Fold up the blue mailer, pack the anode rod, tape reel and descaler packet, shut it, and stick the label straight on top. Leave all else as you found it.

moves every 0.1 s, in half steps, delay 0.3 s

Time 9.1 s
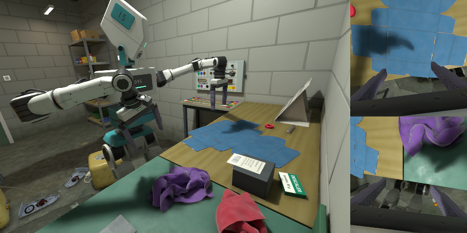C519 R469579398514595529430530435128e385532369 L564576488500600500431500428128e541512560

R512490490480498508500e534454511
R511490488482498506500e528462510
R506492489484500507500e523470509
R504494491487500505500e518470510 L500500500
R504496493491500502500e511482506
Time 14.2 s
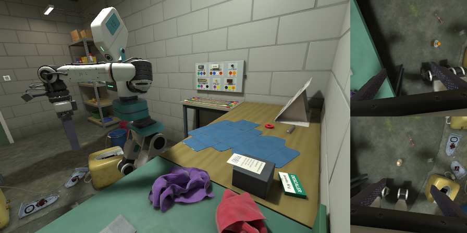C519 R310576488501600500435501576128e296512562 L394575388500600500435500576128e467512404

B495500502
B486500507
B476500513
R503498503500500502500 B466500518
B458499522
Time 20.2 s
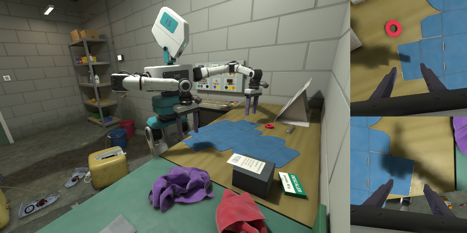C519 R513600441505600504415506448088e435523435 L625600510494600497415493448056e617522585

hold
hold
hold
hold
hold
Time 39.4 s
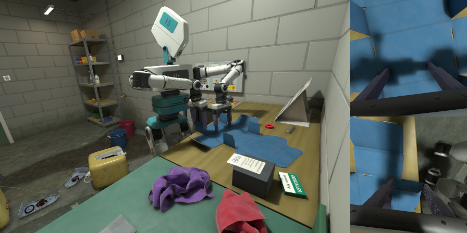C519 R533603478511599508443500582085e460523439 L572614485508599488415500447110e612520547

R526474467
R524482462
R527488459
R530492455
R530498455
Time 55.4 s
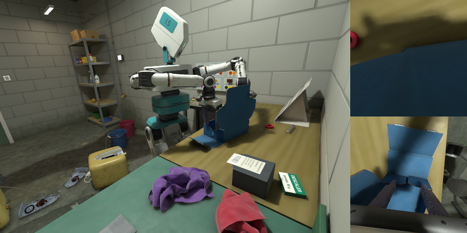C519 R547596458512599509442499581071e466523441 L598607486501600499418500443015e614515555

hold
hold
hold
L502512498502500498513
L499508496
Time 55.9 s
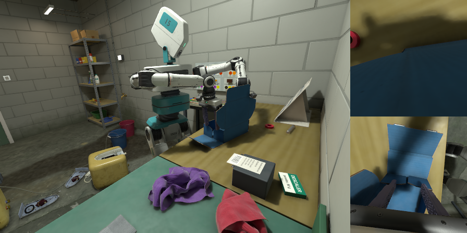C519 R547596458512599509442499581071e466523441 L598607486501600499418501443012e614515555

L497506495
L501506496502500500491
L504500499499500504475
L504498499496500507500
L504496499494500509500
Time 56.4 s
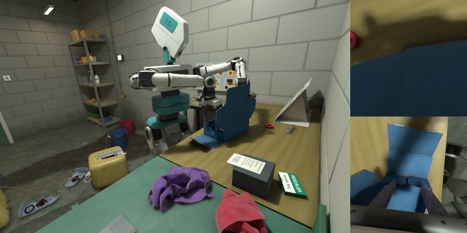C519 R547596458511599509442499581071e466523441 L598607485501600500418501443025e614515554

L502496498494500511500
L502496498494500511500
L502496498494500509500
L502496498496500507500
L505498497500500502500
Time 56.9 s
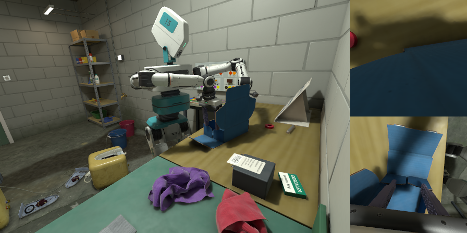C519 R547596458511599509442499581071e466523441 L598606486494600495418492443013e615516558

L506508499506500491500
R502532490 L508516502514500483500
L506512499509500486500
L504510499
hold
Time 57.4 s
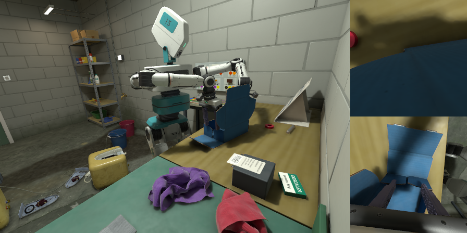C519 R548596458511599509442499581071e466523441 L598607486497600498418497443010e615516558

L502510498502500498500
hold
hold
hold
R502496490
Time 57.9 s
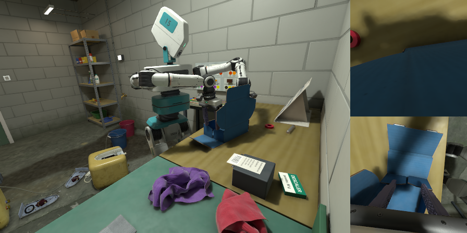C519 R548596458512599509442499581071e466523441 L599607486501600500418500443008e614515555

R503464495493498496460
R515456516491492486460
R523472536488484479460
R531486546485478474460
R532490550485478472461
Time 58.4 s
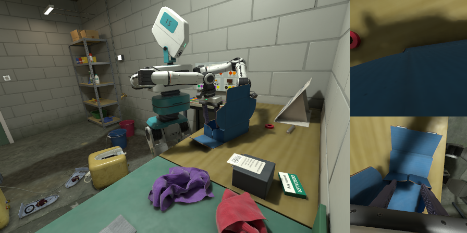C519 R548593458512599507441501581070e466520441 L599607486501600500418501443008e614515555

R530492549487478473500
R531494548487478473500
R531494548487478473500
R531496548487478475500
R535498544487478475500
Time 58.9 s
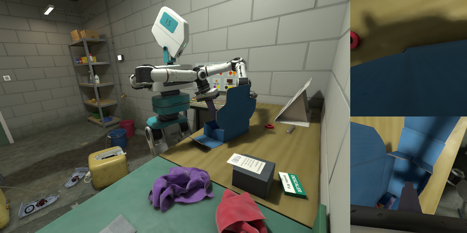C519 R556587471537593499430529565000e463518441 L599607486501600500418501443008e614515555

R538500543487478473500
R540502541487476473500
R543502536487476473500
R547506530487478473500
R549508529487478473500e514536503
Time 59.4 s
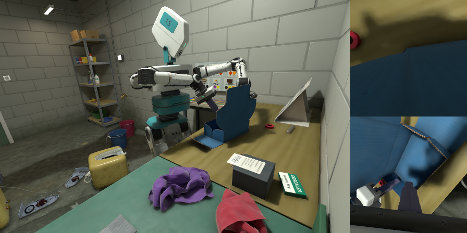C519 R564586483558582498428552547000e465520441 L599607486501600500418501443008e614515555

R551508527487478473500e517540506
R554510526487480475500e519544508 Le498500491
R556514524492486482500e531538517
R557518520494492489500
R548524514 L502510502
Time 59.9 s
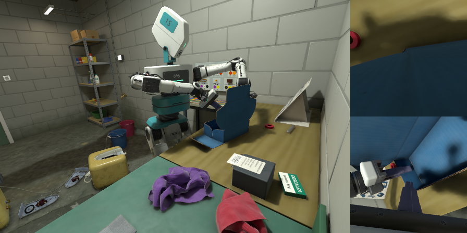C519 R579588493578562504438576521000e469529442 L599607486501600500418501443008e614515555

R531530509 L502512502
R514528503 L502518502
R504532499 L498526502
R504540499 L498534502
R502548498 L498542502
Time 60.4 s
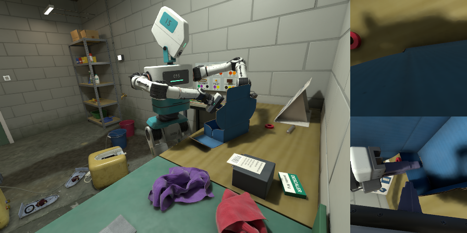C519 R590592497583556506444581515000e478538447 L599607486501600500418501443008e614515555

R502556498 L498548502
R504558499 L498548502
R504560499
R504556499
R504536499 L497520503
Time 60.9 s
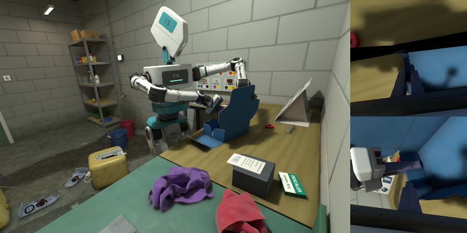C519 R590593497585552506447584515000e476542447 L599609486502600499417501444010e614516555

R506516501 L497508503e497492495
R506512501 L497506503
hold
R504512499 L496504501
hold
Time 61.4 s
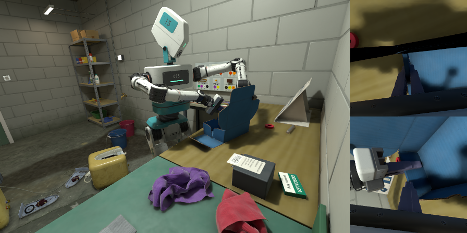C519 R590594497584554507446583515000e476542447 L599610486502600499418501443009e614516555

R500508498
R481488492
R456470484499500504540e466462476
R433466469497496505540e448442468
R416482455494492511540e429430466 Le499504494
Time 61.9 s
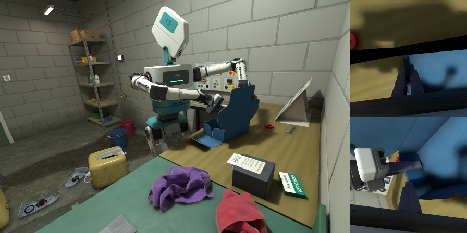C519 R590593497583556507444581515000e477540447 L599610486502600499418501443009e614516555

R412494444488488518540
R413502438482484525529
R414504434482482527500
R414502432484482527500e444388514
R414502432484482527500e450398524
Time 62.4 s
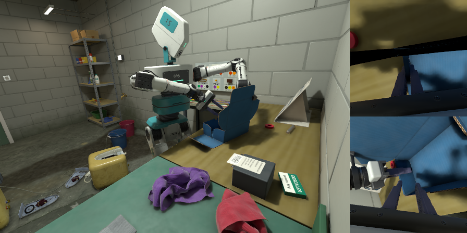C519 R572587488577563508437577507038e462524440 L599610486501600500418501443009e614516554

R416502433482482525500e450424522
R416502433482482525500
R414504432482482527500
R416506433482482527500
R421508430482482527500
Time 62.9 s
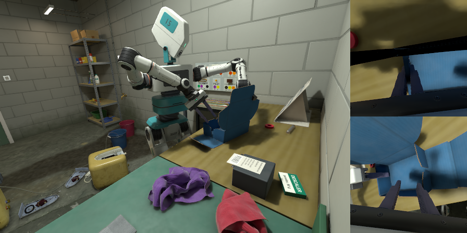C519 R546588468557582507420557481045e447498443 L599610486501600500418501443009e614516554

R429516423482482527500e470506498
R436522417482482527500e486504499
R443526412482484525500
R448530411482484525500e496526489
R451532414482484525500e503532486
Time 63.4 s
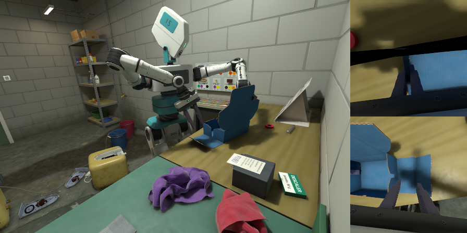C519 R525591448536593500415532459045e433497442 L599610486501600500418501443009e614516554

R455536423485486523500e510522490
R470550449488490516500e511532488
R487566473492494507500e511542486
R498574491497498503500e517542487
R504572501e519546488
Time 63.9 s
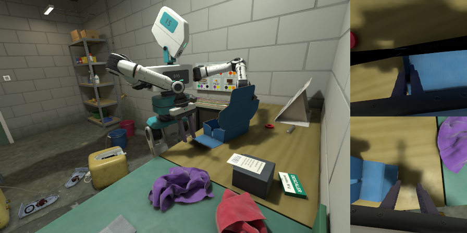C519 R512600426515598489418506443045e432503440 L599610486501600500418501443009e614516554

R503546503
hold
R500512500500500498500
hold
R504512501
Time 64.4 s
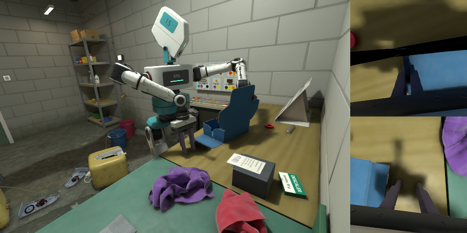C519 R511614424512598487419503442045e436514437 L599610486501600500418501443009e614516554

R514510509505500495500
R528506520508502491500
R544496532516500485500
R551488538525498479500
R550480535527498477500
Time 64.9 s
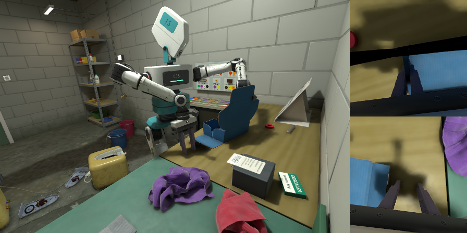C519 R512614424512598487418503442048e436514437 L599610486501600500418501443009e614516554

R548480533525500477500
R547478530525500479500
R545474528525498479500
R543472528523498478500
R539476527520498476500
